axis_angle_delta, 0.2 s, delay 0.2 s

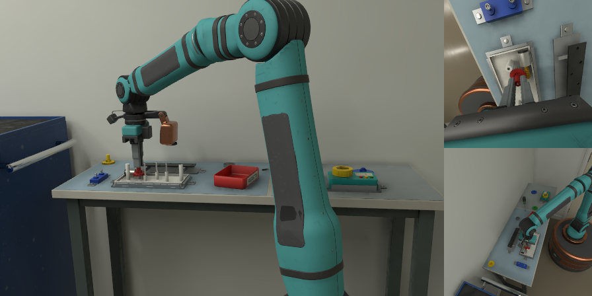R 490 486 61, 0 0 -100, 100 -6 0, 12. Camera -713 104 379, 97 10 -22, 10 -99 -2

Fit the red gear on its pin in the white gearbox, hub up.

position: 0.0 0.0 -0.4; gripper: 0.0
